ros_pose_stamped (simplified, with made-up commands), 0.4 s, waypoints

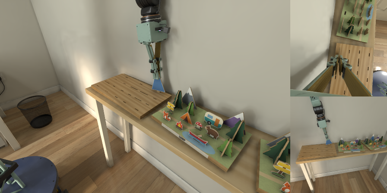R 757 451 875, 16 -10 -98, -51 -86 0, 3. Camera 844 -232 1184, -18 82 -54, 98 21 0
pose: {position: {x: 0.7571, y: 0.4510, z: 0.8750}, orientation: {x: 0.959, y: -0.265, z: 0.093, w: 0.027}}
gripper: {position: 0.0026}

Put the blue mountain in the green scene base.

pose: {position: {x: 0.7620, y: 0.4480, z: 0.9120}, orientation: {x: 0.959, y: -0.265, z: 0.093, w: 0.027}}
gripper: {position: 0.0000}
